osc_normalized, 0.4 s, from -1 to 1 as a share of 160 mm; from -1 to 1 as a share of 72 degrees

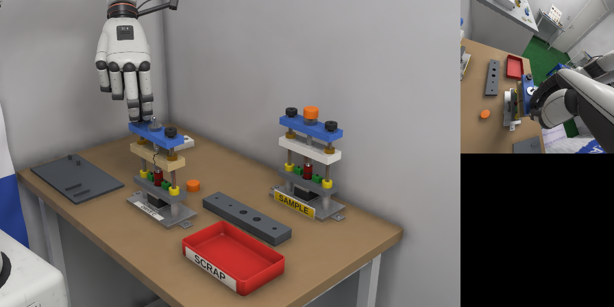R 558 155 219, -1 1 -100, -63 -78 0, 13, tips 22 50 176, 34 84 178, 9 85 177, -14 58 83, -30 58 75. Base. Camera -166 -754 651, 67 61 -42, 66 -75 -1

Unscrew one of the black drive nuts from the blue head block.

[-0.013, 0.004, 0.001, 0.004, 0.004, 0.652, 1.00, -0.008, -0.015, 0.007, 0.001, 0.008, 0.005, 0.002, 0.010, 0.001, 0.003, 0.011, -0.007, -0.003, 0.003, -0.010, 0.000, 0.000, 0.000]
